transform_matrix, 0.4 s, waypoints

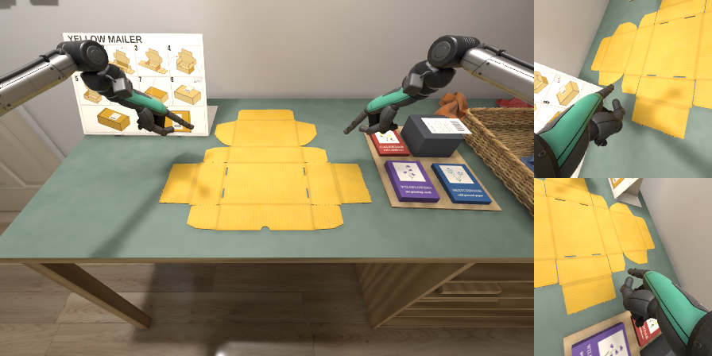R 597 -274 946, -19 -16 -97, 71 66 -25, 0, tips 31 83 87, 26 130 111, 6 28 81, -8 23 85, -19 32 96. L 606 281 936, -18 17 -97, -71 66 25, 0, tips 30 -83 87, 27 -144 97, 5 -36 68, -9 -28 70, -16 -30 88. Base. Head 0 41. Camera 128 0 1317, 68 0 -73, 0 -100 0
right matrix: -0.679 0.710 -0.189 0.597 0.734 0.660 -0.160 -0.274 0.011 -0.248 -0.969 0.946; gripper: 0.000; thumb: 0.031 0.083 0.087; index: 0.026 0.130 0.111; middle: 0.006 0.028 0.081; ring: -0.008 0.023 0.085; little: -0.019 0.032 0.096
left matrix: -0.680 -0.711 -0.181 0.606 -0.733 0.658 0.171 0.281 -0.003 0.249 -0.969 0.936; gripper: 0.000; thumb: 0.030 -0.083 0.087; index: 0.027 -0.144 0.097; middle: 0.005 -0.036 0.068; ring: -0.009 -0.028 0.070; little: -0.016 -0.030 0.088
base: 0.000 0.000 0.000
head: 0.000 0.721

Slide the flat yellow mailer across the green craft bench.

right matrix: -0.704 0.686 -0.184 0.606 0.710 0.684 -0.167 -0.276 0.011 -0.248 -0.969 0.892; thumb: 0.030 0.083 0.087; index: 0.027 0.137 0.104; middle: 0.006 0.031 0.074; ring: -0.008 0.024 0.079; little: -0.014 0.031 0.092
left matrix: -0.706 -0.684 -0.182 0.608 -0.708 0.682 0.184 0.287 -0.002 0.259 -0.966 0.882; index: 0.027 -0.146 0.093; middle: 0.005 -0.040 0.064; ring: -0.009 -0.031 0.065; little: -0.012 -0.029 0.082
